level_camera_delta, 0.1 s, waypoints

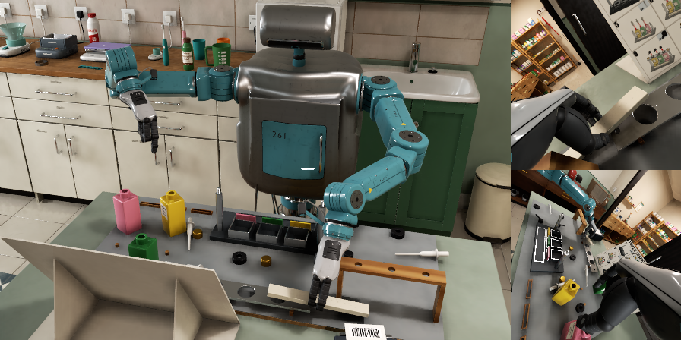R -281 579 1262, 0 100 1, 50 0 -86, 40, tips 15 9 124, 15 84 126, 6 44 74. L 129 775 889, -14 99 4, 18 -1 98, 24, tips 16 -29 123, 23 -68 125, 6 -67 125. Base. Camera 834, 0 46 89, 100 0 0

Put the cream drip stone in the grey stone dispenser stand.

R500501500500499499501t500500500i500501500m500500500 L449478515500500501485t503469488i498517495m500516494 B500500500
